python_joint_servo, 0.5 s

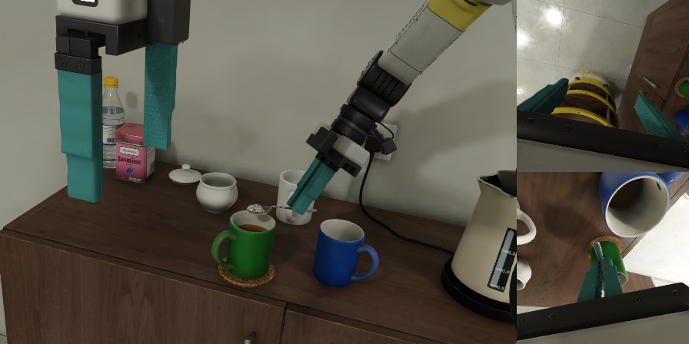R joints 63 25 3 105 32 52 58, 424 -522 944, 39 32 -86, -64 77 0, 7. L joints -33 18 -2 87 -7 81 33, 510 -57 1185, 0 0 -100, 0 -100 0, 110. Camera 309 318 1363, 20 -89 -40, -96 -27 11
right.servo_j([1.106, 0.438, 0.050, 1.828, 0.551, 0.915, 1.005])
right.gripper.move(0.007)
left.servo_j([-0.577, 0.307, -0.030, 1.510, -0.130, 1.410, 0.575])
left.gripper.move(0.110)

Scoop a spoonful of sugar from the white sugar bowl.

right.servo_j([0.813, 0.372, -0.095, 1.840, 0.197, 0.822, 1.401])
right.gripper.move(0.000)
